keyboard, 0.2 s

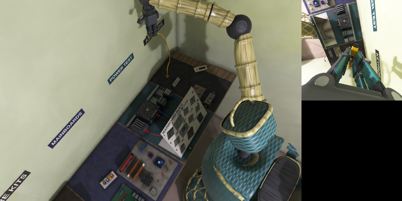R -91 859 1011, 0 100 1, -43 0 91, 16. Base. Camera 1513, -10 85 53, 99 11 0

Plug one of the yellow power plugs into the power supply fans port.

> d4 s34 e8 x16
